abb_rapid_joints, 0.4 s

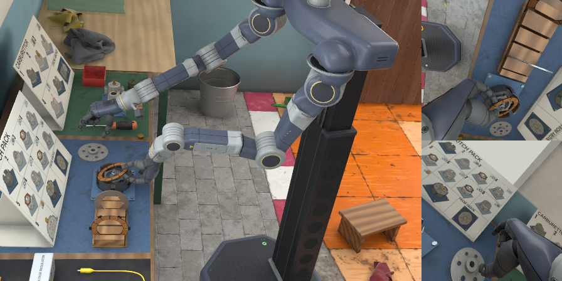R joints 47 43 -83 69 -5 -31 57, 660 -238 93, 39 -2 -92, 92 -4 40, 47, tips 15 4 124, 15 89 124, 6 44 74, -10 40 66, -21 39 60. L joints -37 26 27 71 5 -68 146, 582 -16 85, 68 -63 -38, 28 -25 93, 12, tips 15 -34 124, 24 -61 125, 7 -60 126, -10 -41 59, -22 -40 53. Torso joints 702. Base. Camera 851 1349 1233, -30 -75 -59, -95 30 10
T_ROB_R: MoveAbsJ [47.1,42.8,-82.6,68.9,-4.8,-30.8,57.1], vmax, fine, tool0;
T_ROB_R: g_MoveTo 47.3;
T_ROB_R: Set_thumb [15.4,4.2,123.9];
T_ROB_R: Set_index [15.2,89.4,124.1];
T_ROB_R: Set_middle [6.1,43.6,74.2];
T_ROB_R: Set_ring [-9.9,40.1,66.0];
T_ROB_R: Set_little [-21.4,39.0,59.8];
T_ROB_L: MoveAbsJ [-37.1,26.4,26.9,71.0,5.1,-68.4,146.3], vmax, fine, tool0;
T_ROB_L: g_MoveTo 11.7;
T_ROB_L: Set_thumb [14.9,-33.9,124.4];
T_ROB_L: Set_index [24.0,-60.8,125.2];
T_ROB_L: Set_middle [6.8,-60.3,125.6];
T_ROB_L: Set_ring [-9.9,-41.5,58.7];
T_ROB_L: Set_little [-21.7,-40.4,53.5];
Set_torso [701.7];
Set_base [0.0,0.0,0.0];

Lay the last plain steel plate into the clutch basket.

T_ROB_R: g_MoveTo 47.6;
T_ROB_R: Set_thumb [15.6,4.2,123.9];
T_ROB_R: Set_index [15.3,89.4,124.1];
T_ROB_R: Set_middle [6.1,43.6,73.7];
T_ROB_R: Set_little [-21.2,39.0,59.9];
T_ROB_L: MoveAbsJ [-37.4,24.0,27.2,72.9,6.2,-68.2,145.9], vmax, fine, tool0;
T_ROB_L: g_MoveTo 12.9;
T_ROB_L: Set_thumb [15.0,-33.0,124.4];
T_ROB_L: Set_index [23.9,-61.4,125.2];
T_ROB_L: Set_middle [6.8,-60.5,125.6];
T_ROB_L: Set_ring [-9.9,-40.6,64.4];
T_ROB_L: Set_little [-21.3,-39.7,57.5];
Set_base [0.0,0.1,0.0];
